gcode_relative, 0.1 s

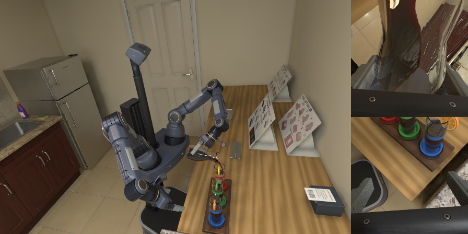R 451 -364 232, 24 61 -76, 93 -36 0, 110. L 369 -38 218, -40 -69 -61, 3 -67 74, 87. Base. Camera 908 -803 991, -57 67 -48, 80 59 -13

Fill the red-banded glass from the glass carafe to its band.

T2 G91 G1 X-0.6 Y0.3 Z0.9 A-0.1 B0.2 C0.0 S77.4
